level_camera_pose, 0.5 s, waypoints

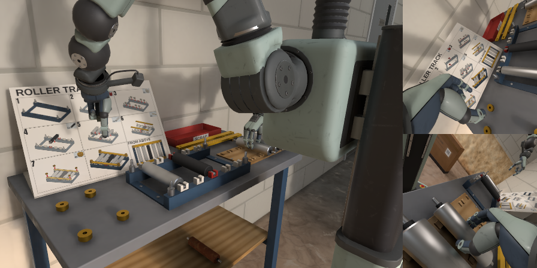R 209 346 997, 0 100 -2, -70 -1 -71, 30, tips 13 17 104, 20 60 105, 5 60 105, -8 34 54. L -221 182 615, 1 100 0, 34 0 -94, 29, tips 13 -11 104, 12 -67 105, 5 -37 62, -8 -34 55. Base. Camera 375, 1 29 96, 100 -2 0
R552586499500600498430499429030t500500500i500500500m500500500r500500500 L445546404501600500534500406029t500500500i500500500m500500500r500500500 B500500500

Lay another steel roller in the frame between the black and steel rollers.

R550568497500600498430499429015t502519495i499489497m499492497r500500496 L445545404501600501534500406029t500501500m500500499r500500499
